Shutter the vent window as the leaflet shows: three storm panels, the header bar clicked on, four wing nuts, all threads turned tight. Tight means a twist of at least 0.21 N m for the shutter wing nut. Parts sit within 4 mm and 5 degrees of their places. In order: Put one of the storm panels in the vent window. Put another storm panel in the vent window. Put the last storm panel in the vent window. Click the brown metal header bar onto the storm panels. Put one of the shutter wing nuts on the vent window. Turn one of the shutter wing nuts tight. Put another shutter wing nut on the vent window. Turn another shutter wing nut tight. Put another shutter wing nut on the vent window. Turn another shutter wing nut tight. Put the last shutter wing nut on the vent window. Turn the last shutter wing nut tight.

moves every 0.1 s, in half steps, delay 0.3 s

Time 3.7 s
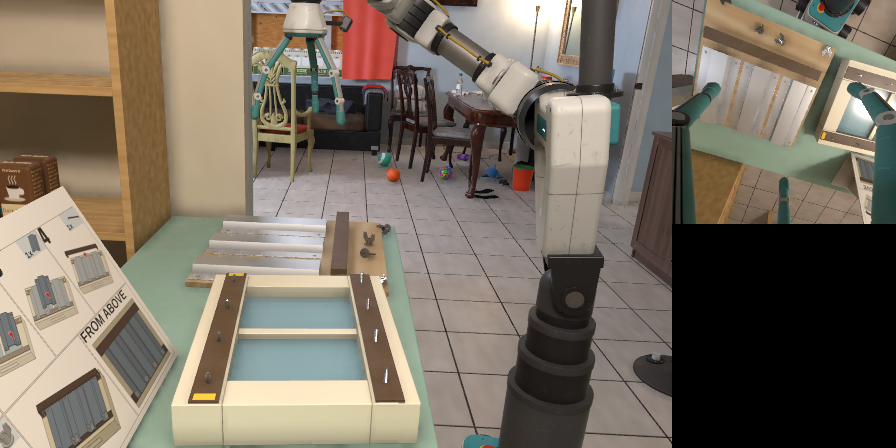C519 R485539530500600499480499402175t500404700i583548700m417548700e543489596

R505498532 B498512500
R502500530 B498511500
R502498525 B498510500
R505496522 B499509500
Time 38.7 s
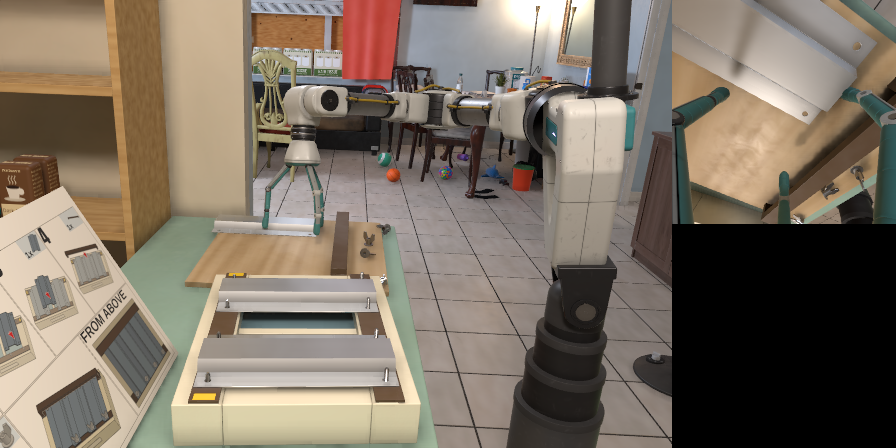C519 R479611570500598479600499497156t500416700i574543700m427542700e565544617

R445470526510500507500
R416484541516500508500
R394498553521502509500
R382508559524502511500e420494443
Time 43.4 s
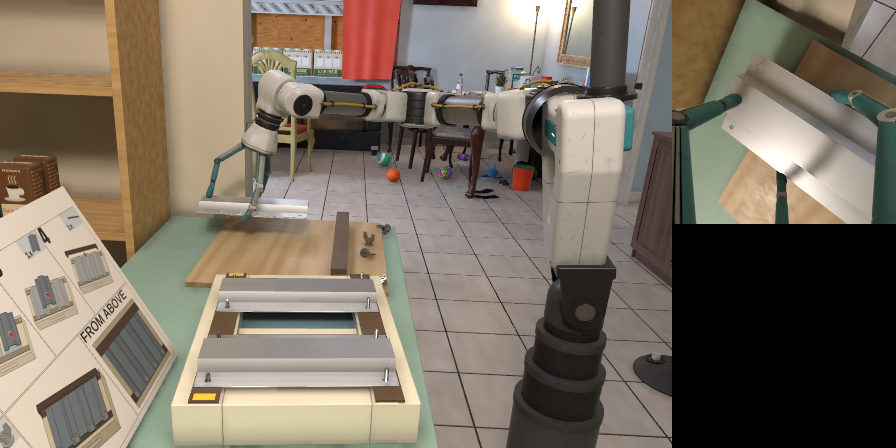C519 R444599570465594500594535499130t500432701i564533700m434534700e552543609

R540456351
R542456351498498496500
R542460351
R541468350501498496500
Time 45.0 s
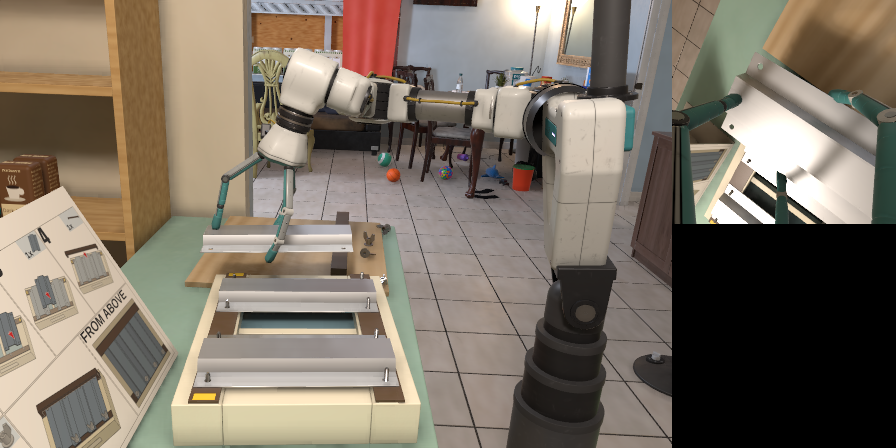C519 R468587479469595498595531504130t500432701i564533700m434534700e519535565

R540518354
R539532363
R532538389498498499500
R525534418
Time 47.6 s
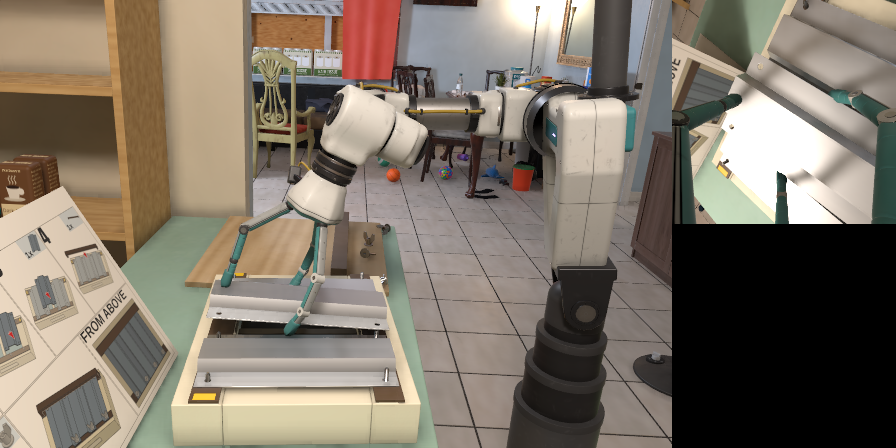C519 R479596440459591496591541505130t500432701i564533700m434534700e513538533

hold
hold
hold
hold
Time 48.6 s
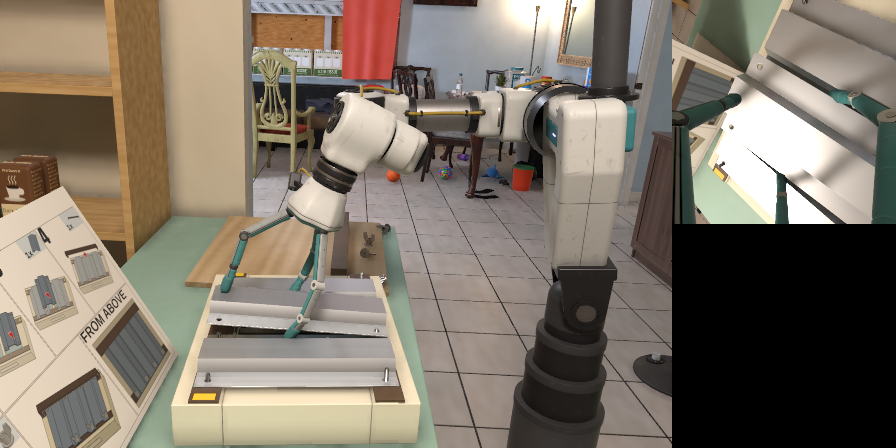C519 R479597440459591496591541505134t500427701i564534700m433535700e513539533

Ri511509498m494506499
Ri512510497m493506498
Ri514510497m492506498
Ri515510496m491507497
Ri516511496
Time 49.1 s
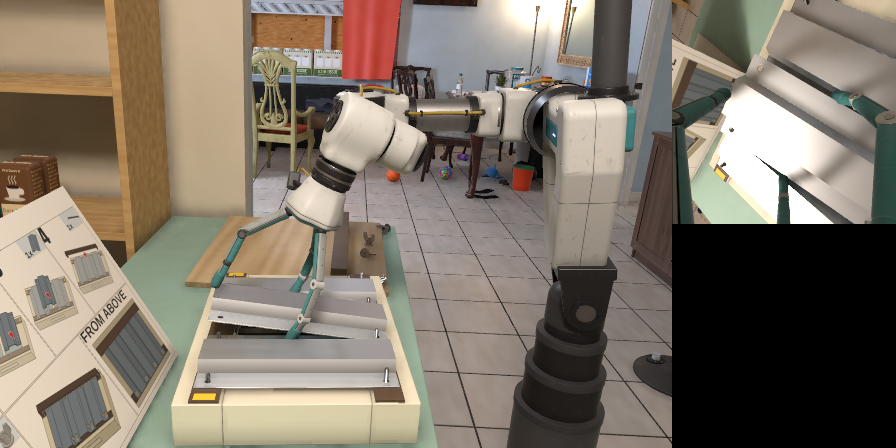C519 R478597440459591496591541505144t500417700i565538701m433539701e513539533

R504500501i517511495m489507497
R504498501i519512495m488507497
R504496501i520512494m487507497
R504494501i521512493m487507496
Ri522512493m486507496
R504492501i523512493m485507496
Ri524511493m484506496
R506492502i524510492m483506495
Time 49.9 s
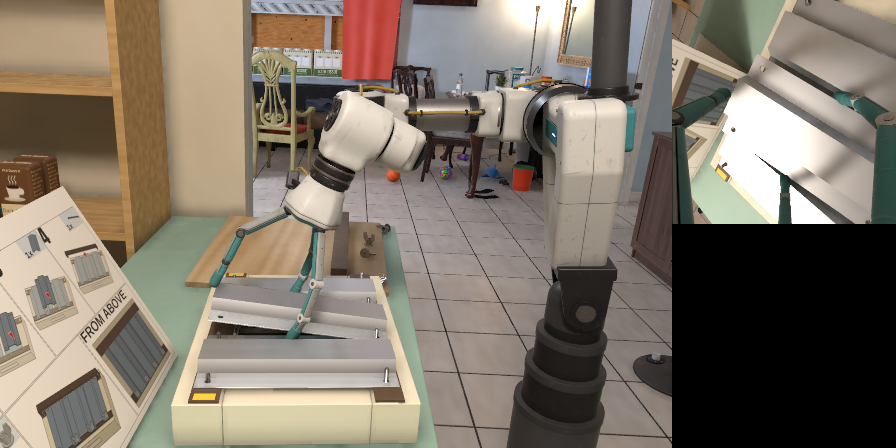C519 R478596439459591496591541505147t500417700i566541701m433541700e513539533

R506488502500500500500i525509492m483505495
R506480502i525508491m482505495
R503464502i525508492m482504495
R503452502i524506492m482503495
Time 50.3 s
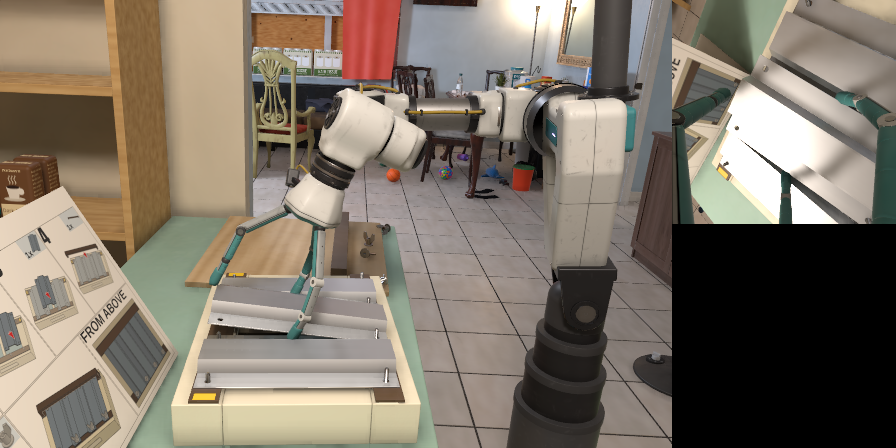C519 R478596439459591496591541505149t500417700i568543701m432543700e513538533

R501452503i510502497m502498501
R503454499i486493505m511496504
R503470499i481492507m513496504
R501482498i484494505m508497502
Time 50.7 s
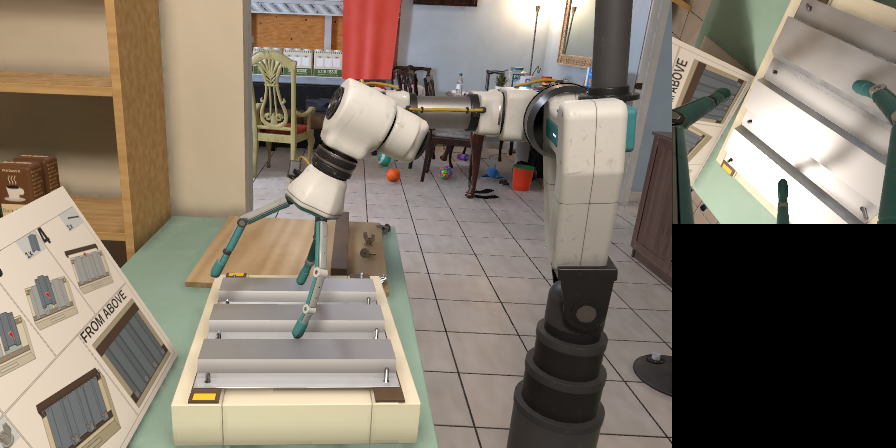C519 R479591440459591496591541505175t500417700i592550693m414546695e513535533

hold
R501496498
Ri499499500
hold
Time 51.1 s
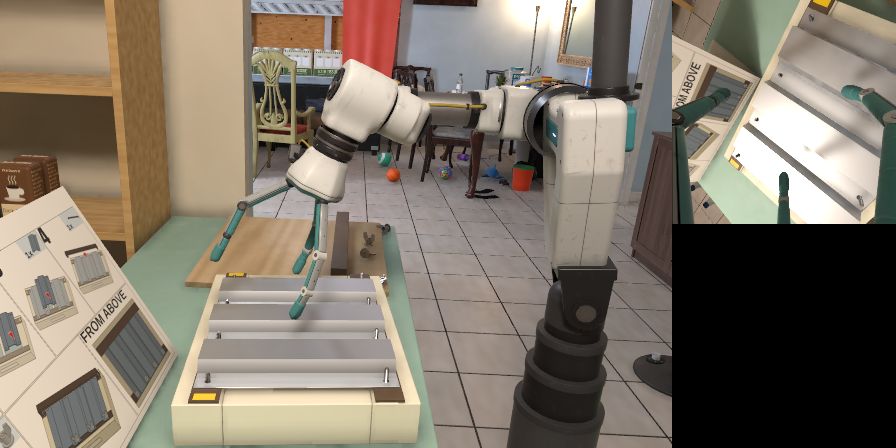C519 R479586440459591496591541505155t500417700i573542699m427542700e513533533

R502498501t500502500i497498500m502499500
R504498512t500507500i493496500m507496500
R509498530499500497500t500511500i489494500m510494500
R518498564500502493500t500511499i489494500m510494500
R527498598500502488500t500511500i489494500m511494500
R533498629500504486500t500511500i489494500m511494500e516504625
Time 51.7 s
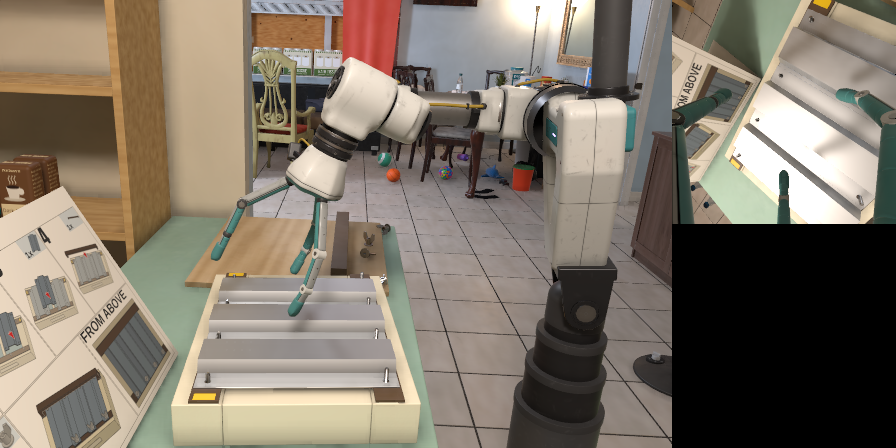C519 R479586441459591496591541505142t500423700i567539699m432539700e513533534

R537496648501504484500t500512500i489494500m511494500e525506641
R540496658501504484500t500511500i489494500m511494500e535506647
R541498660502502482500t500512500i489494500m511494500
R541498660502502482500t500512500i490493500m510494500
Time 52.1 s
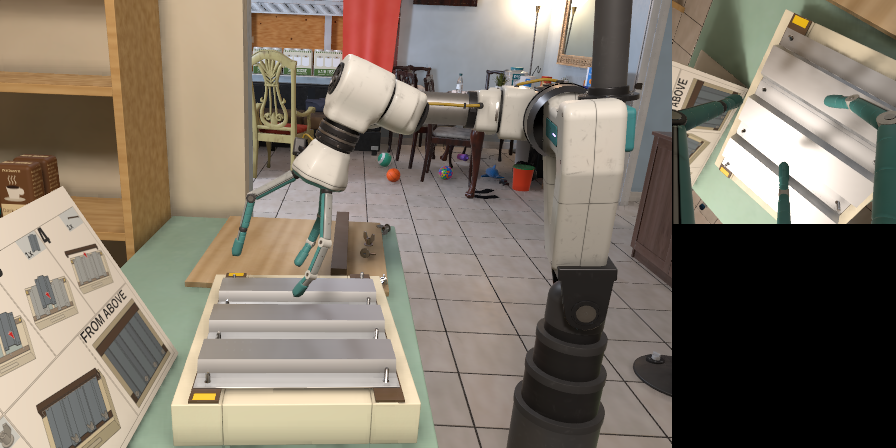C519 R482586455464593496593536503110t500438700i552531699m446531699e515534551

R541498660503502481500t500511500i496497500m509495500
R540498658503504481500t500505500i496497500m504497500
R540500658502504482500i498499500
R540508658502504482500t500508499i487493499m511494499
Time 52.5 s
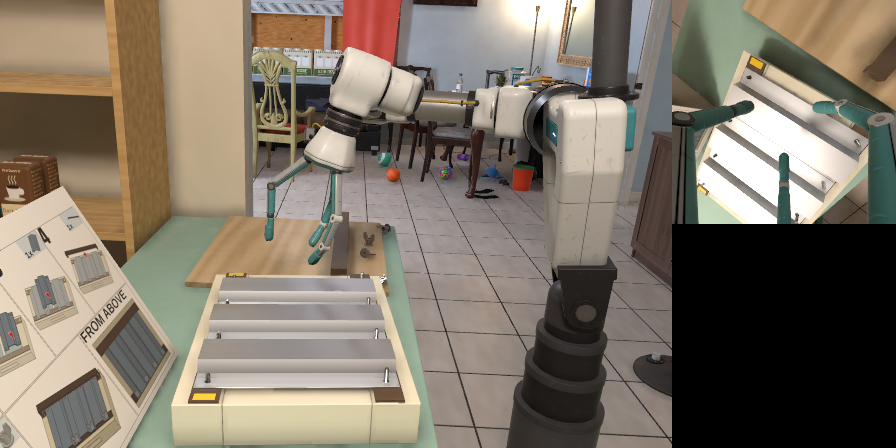C519 R489586480472596497596528502079t500454700i539523699m459523699e523536573

R540516655502504482500t500502500i498499500m502499500
R541528653503504481500t500507499i492496499m509495499
R539536652503504481500t500497501i505503501m496503501
R539542649502504482500t500497500
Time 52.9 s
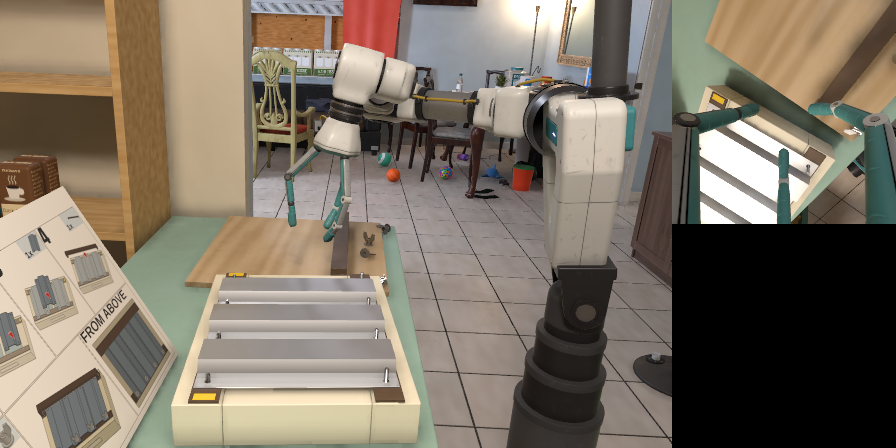C519 R495587504481598497598519501062t500461699i532518699m468519699e535538594

R537544648502504482500
R536542646504504483500i502501500m498501500e617510581
R535540637503502485500
R529532612503502488500
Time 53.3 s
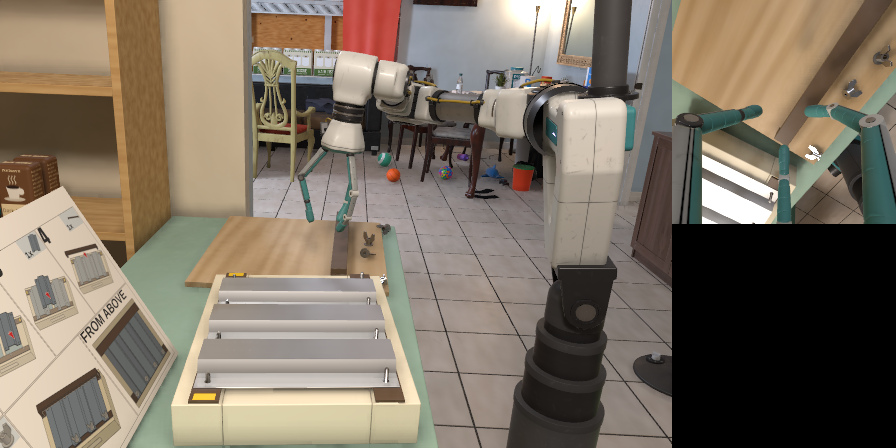C519 R501592528490599498599510499068t500459700i535520700m466520700e552541609

R524524585502502489500
R515516550
hold
hold
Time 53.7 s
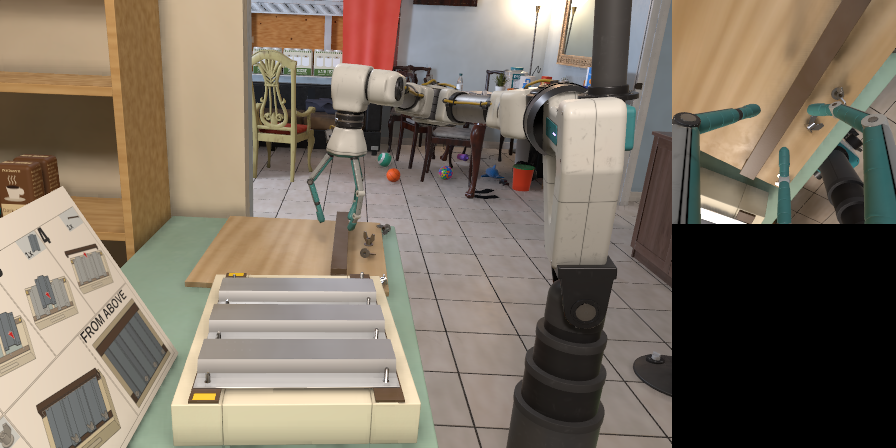C519 R507599548498600499600502497070t500458699i536521700m465521700e567542618

hold
hold
hold
hold
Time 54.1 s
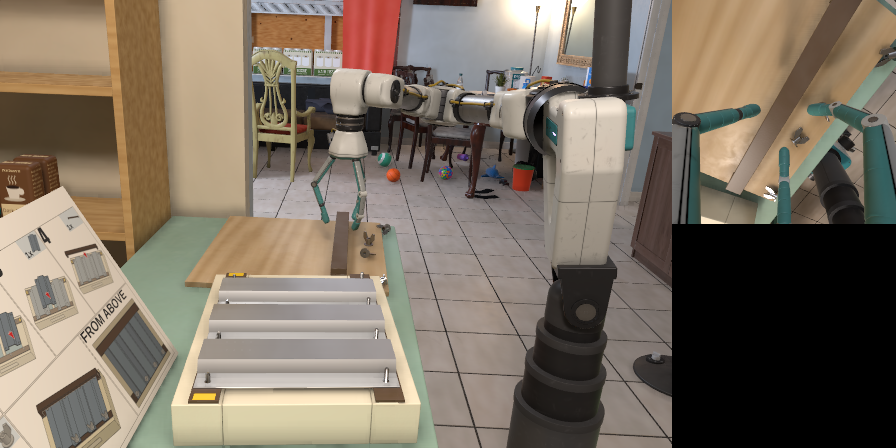C519 R508600553500600500600500497070t500458699i536521700m465521700e569542619

R502496497
R501496496
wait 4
R502510497t500505500i496497500m504497500
R502524497
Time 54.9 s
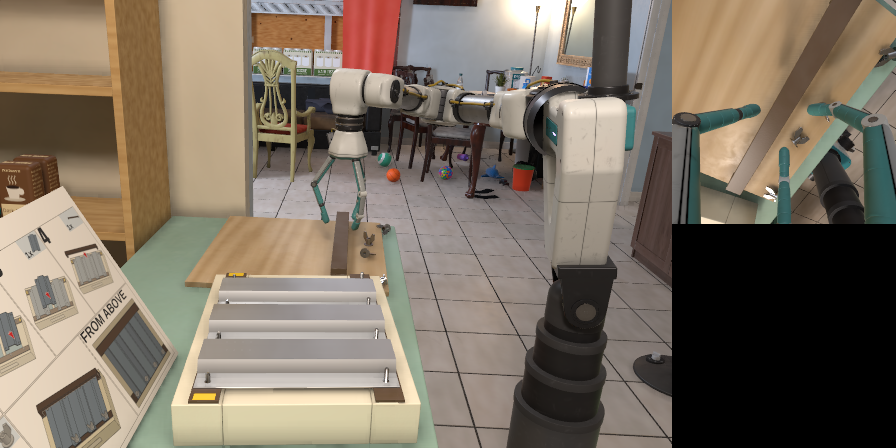C519 R508600553500600500600500497070t500458699i536521700m465521700e569542619

R502540497t500501500i499499500m501499500
R501550498t500505499i493496498m507496498
R501546498t500502500i498499500m503499500
R501536498t500508500i493497500m507496500
Rt500510501i491495501m508495501
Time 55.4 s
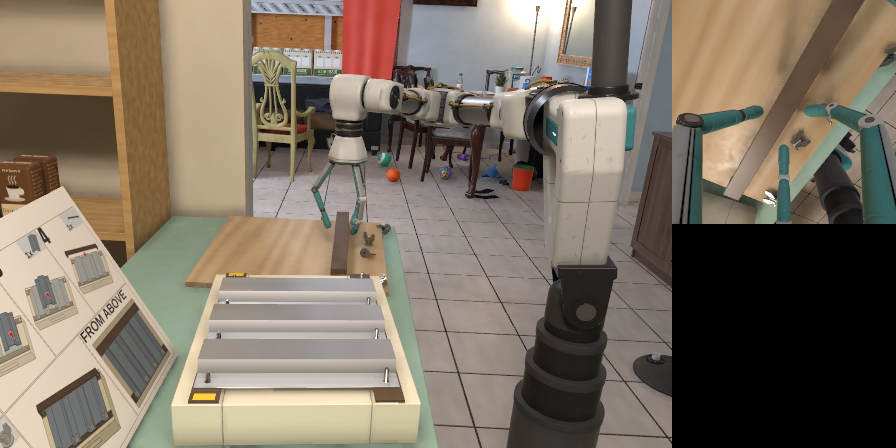C519 R508605553500600500600500497061t500463699i532518699m468518699e569544619

R501510498t500511500m509495500
Rt500503499i495497499m505497499
Rt500506498i493494497m508494497
Rt500510497i489492496m511491496
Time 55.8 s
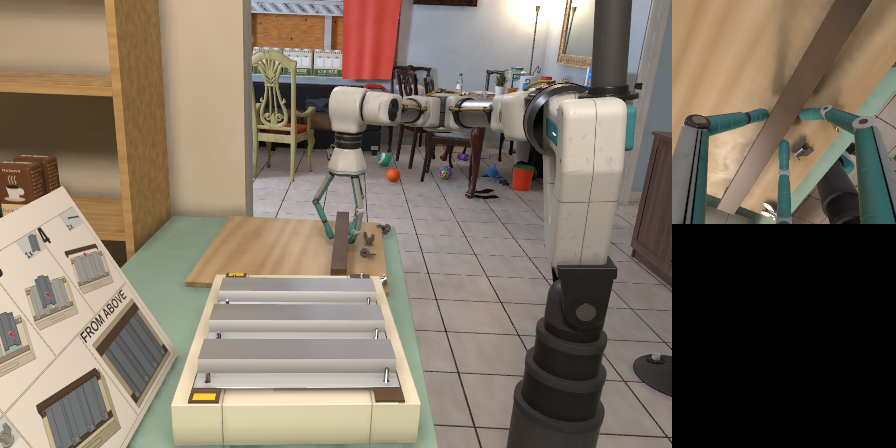C519 R508610553500600500600500497041t500472700i523514700m477514700e570546619

hold
Rt500513497i492491497m508491497
Ri495491498m506490497
Rt500511498
